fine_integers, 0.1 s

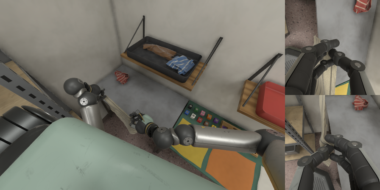R 317 162 282, 35 72 -60, 93 -36 10, 0, tips 0 -6 145, 23 -5 144, 0 10 149, -23 -1 144. L 381 426 280, 47 6 -88, 85 -29 43, 0, tips 0 1 143, 23 4 144, 0 -13 151, -23 2 144. Base. Head 23 54. Camera 120 29 828, 53 22 -81, 39 -92 0
31728,16224,28150,-20166,-14547,-10874,0,0,-639,14498,2303,-540,14437,0,1025,14874,-2303,-127,14367,38093,42566,28016,22690,17043,6180,0,0,66,14346,2303,398,14365,0,-1330,15061,-2303,226,14374,0,0,0,3971,9499

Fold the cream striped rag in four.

31751,16170,27575,-20210,-14582,-10810,0,0,615,13870,2303,-715,14382,0,-305,14373,-2303,-158,14350,38141,42596,27419,22765,17091,6082,0,0,-947,13751,2303,464,14320,0,454,14351,-2303,189,14392,-6,12,0,3946,9482
